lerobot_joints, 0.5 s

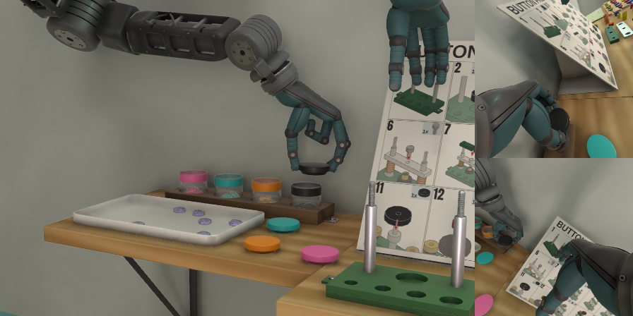R joints -25 133 -3 133 37 -18 87, 443 -293 251, 0 0 -100, 95 30 0, 96, tips 15 -12 123, 21 106 124, 4 106 125, -13 107 122. L joints 55 18 -84 92 31 -58 46, 501 -81 102, 0 1 -100, -81 59 1, 44, tips 14 -13 124, 24 -72 126, 7 -72 125, -10 -43 56. Torso joints 518. Camera -366 -847 312, 66 73 -17, 74 -67 0
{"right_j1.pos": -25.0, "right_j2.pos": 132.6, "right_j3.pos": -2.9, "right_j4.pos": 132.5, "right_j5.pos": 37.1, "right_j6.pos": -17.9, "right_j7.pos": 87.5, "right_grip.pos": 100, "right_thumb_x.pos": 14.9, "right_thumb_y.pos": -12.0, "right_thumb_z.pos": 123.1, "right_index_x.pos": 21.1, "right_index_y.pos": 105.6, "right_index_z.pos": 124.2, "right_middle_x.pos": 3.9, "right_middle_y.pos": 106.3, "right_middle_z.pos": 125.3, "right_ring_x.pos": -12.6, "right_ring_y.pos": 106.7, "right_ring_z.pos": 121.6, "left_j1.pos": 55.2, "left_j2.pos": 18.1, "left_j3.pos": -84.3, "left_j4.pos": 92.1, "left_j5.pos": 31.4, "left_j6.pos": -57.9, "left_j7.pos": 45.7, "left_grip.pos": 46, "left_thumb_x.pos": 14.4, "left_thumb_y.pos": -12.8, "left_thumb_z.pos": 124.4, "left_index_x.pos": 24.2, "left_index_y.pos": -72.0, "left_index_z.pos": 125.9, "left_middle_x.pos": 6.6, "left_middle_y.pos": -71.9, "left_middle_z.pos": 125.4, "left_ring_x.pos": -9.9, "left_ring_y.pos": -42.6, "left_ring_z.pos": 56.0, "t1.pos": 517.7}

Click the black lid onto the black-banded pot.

{"right_j1.pos": -25.0, "right_j2.pos": 132.7, "right_j3.pos": -2.8, "right_j4.pos": 132.5, "right_j5.pos": 37.1, "right_j6.pos": -18.0, "right_j7.pos": 87.5, "right_grip.pos": 100, "right_thumb_x.pos": 14.9, "right_thumb_y.pos": -12.0, "right_thumb_z.pos": 123.1, "right_index_x.pos": 21.1, "right_index_y.pos": 105.6, "right_index_z.pos": 124.3, "right_middle_x.pos": 3.9, "right_middle_y.pos": 106.3, "right_middle_z.pos": 125.3, "right_ring_x.pos": -12.6, "right_ring_y.pos": 106.7, "right_ring_z.pos": 121.6, "left_j1.pos": 56.5, "left_j2.pos": 22.3, "left_j3.pos": -84.1, "left_j4.pos": 91.0, "left_j5.pos": 38.4, "left_j6.pos": -52.0, "left_j7.pos": 35.8, "left_grip.pos": 30, "left_thumb_x.pos": 17.5, "left_thumb_y.pos": -45.9, "left_thumb_z.pos": 116.4, "left_index_x.pos": 22.1, "left_index_y.pos": -54.4, "left_index_z.pos": 120.8, "left_middle_x.pos": 5.9, "left_middle_y.pos": -56.2, "left_middle_z.pos": 120.2, "left_ring_x.pos": -9.9, "left_ring_y.pos": -42.1, "left_ring_z.pos": 55.7, "t1.pos": 517.7}
